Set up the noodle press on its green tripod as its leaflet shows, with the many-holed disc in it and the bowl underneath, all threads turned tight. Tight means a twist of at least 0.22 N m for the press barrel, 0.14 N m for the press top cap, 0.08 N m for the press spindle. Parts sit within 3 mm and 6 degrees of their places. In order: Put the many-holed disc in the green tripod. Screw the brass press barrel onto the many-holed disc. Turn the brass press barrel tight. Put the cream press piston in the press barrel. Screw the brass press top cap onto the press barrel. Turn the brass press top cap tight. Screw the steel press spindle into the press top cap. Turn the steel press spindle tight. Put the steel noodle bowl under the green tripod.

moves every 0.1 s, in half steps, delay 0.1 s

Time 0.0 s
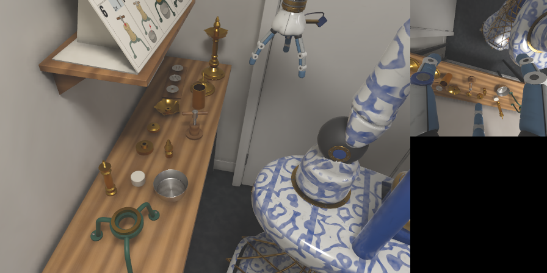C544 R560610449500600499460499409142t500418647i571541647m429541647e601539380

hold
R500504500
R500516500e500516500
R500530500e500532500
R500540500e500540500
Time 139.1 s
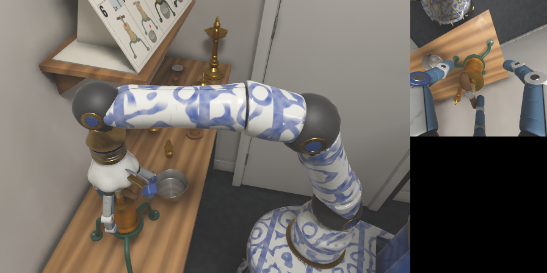C544 R464636342501600499409500458098t500442646i550529647m455531647e545578343

Rm491499499
Rm490499499
Rm489499499
Rm488499499
Rm488498499
Rt500501500m490494499
R500500500t500507500i495497500m501492500
R499500491t500512500i490494500m507489500
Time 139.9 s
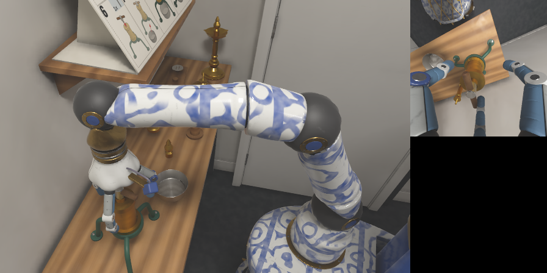C544 R464636342501600499409500458098t500442646i550529647m455532646e545578343

R499496485t500511500m508490500
R501490479t500508500i490494500m509492500
R503480480t500509500i490494500m510494500
R504468484t500511500i490494500m510494500
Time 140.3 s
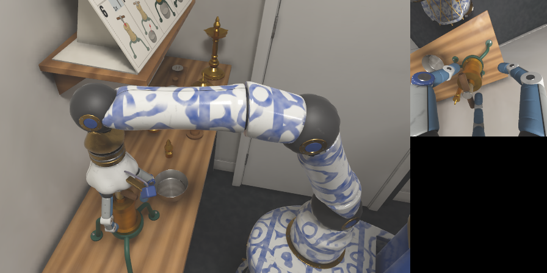C544 R464635339501600499409500459076t500454647i541523647m461522646e545578342

R505460493t500512500i489494500m510494500
R508458503t500512500i489494500m510494500
R518462521499504502500t500504499i495497498m505498499
R533466539498506506500t500514496i482490493m517490493
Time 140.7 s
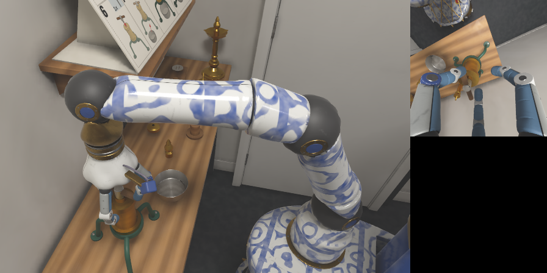C544 R465626338501600499409500459046t500469647i527516647m474515647e546577343

R548482556497508508500t500504500i497498500m502499500
R558504570497508508500t500507498i491495497m509495497
R558524574498508510500t500515494i482489491m518490491
R555538573498510510500t500498501i504502502m496502502
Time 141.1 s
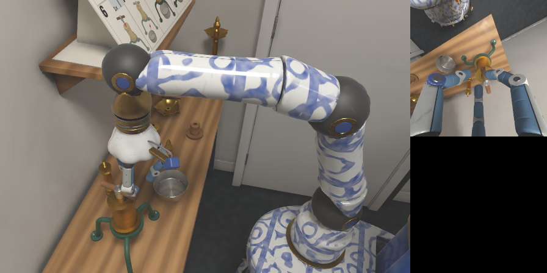C544 R476625351494600497407494465027t500476645i518510644m483510644e563570350

R545552569499512508500t500494503m491505504
R532564569499514508500
R523572566501518509500
R514578560501518509500
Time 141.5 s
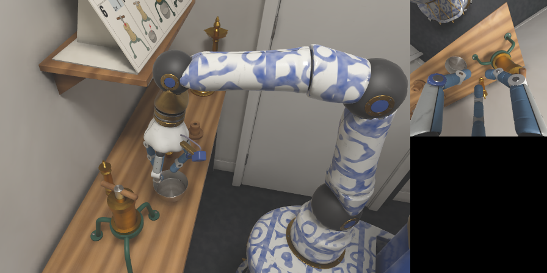C544 R485638366487599497404486474034t500474646i522512646m479512646e573567355

R507580556501518509500
R506584553500520511500
R510584550498520516500
R516584550499522521500
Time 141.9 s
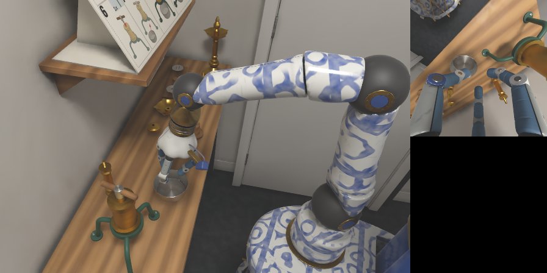C544 R486656379479598499403479489037t500473646i523513647m477513646e573567356

R524580547498520523500
R528574540498516523500
R525560532500514519500
R518542521500510513500
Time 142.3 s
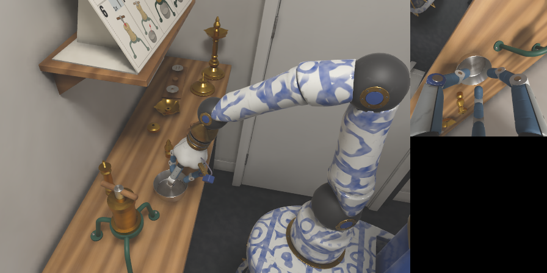C544 R491673388463593502407463503037t500473646i523513647m477513646e573567358

R510524512500504506500
hold
hold
hold
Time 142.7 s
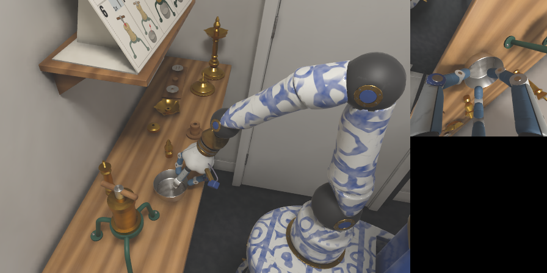C544 R493677391459591503409459506037t500473646i523513647m477513646e573567358

hold
R500500500
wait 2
R500502500499500502500
R504510501499502504500
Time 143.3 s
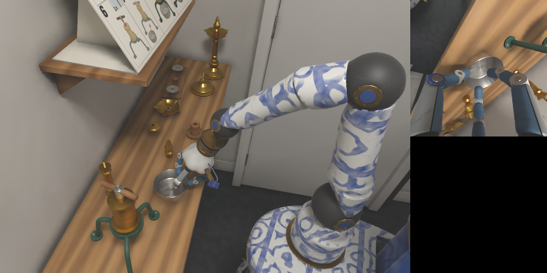C544 R493677391459591503409459506037t500473646i523513647m477513646e573567358

R509520503501502504500
R507528505
R505532504499502502500
R502528501
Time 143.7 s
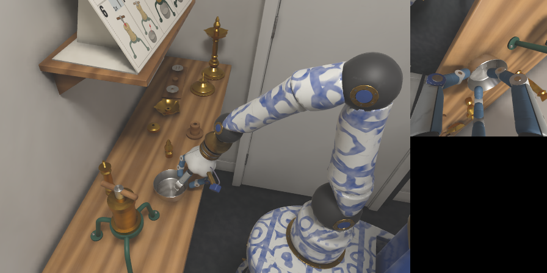C544 R494682391457590504410457507037t500473646i523513647m477513646e569568359

R502520501
R500512500
hold
hold
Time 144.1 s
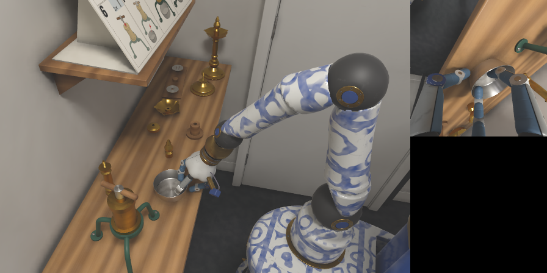C544 R495686391456590504410456508037t500473646i523513647m477513646e566569359

hold
Rt500505500i496498500m504498500
hold
Rt500505500i496498500
Rt500505500i496497500m504498500
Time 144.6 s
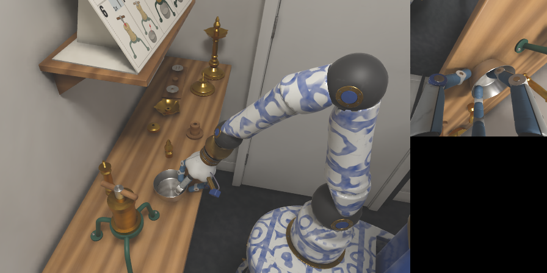C544 R495686391456590504410456507030t500478646i520512647m480512646e567569359

Rt500505500i496498500m504498500
Rt500505500i496497500m504498500
Rt500505500i495498500m504498500
Rt500505500i495498500m504498500
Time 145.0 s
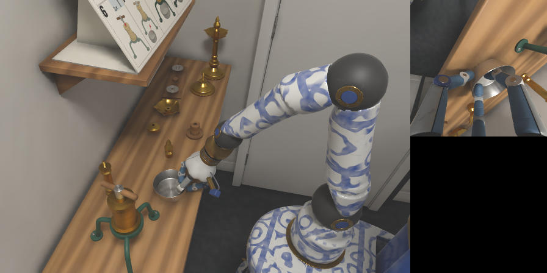C544 R495686391456590504410456507021t500482647i517509647m484510646e567569359

Rt500505500i495497500m504497500
Rt500499500i495497500m504497500
Ri495497500m504497500
Ri495497500m504497500
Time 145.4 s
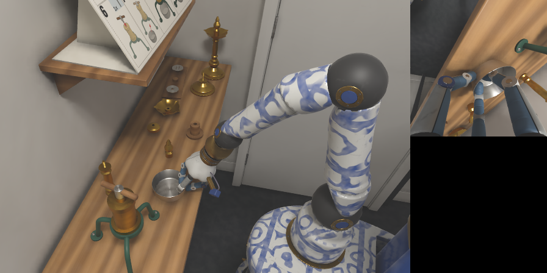C544 R495686391456590504410456507012t500486647i511507647m488508647e567569359

Ri495497500m504497500
Ri495496500m504497500
Rm505497500
Rt500502499i497498498m502499499
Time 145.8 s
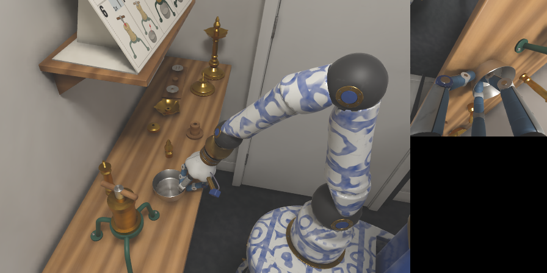C544 R494686391456590504410456507006t500484647i506504648m492505647e567569359

Rt500506498i493496495m506497496
Rt500509496i489494492m510494493
R500496500t500510496i488493492m511494493
R500488500
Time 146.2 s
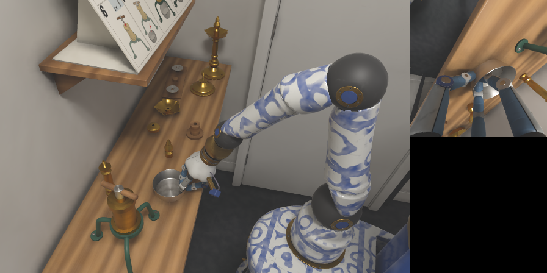C544 R495686391456590504410456507002t500486646i505502646m493503646e566569359

R502482501
R502482501
R500488500
hold
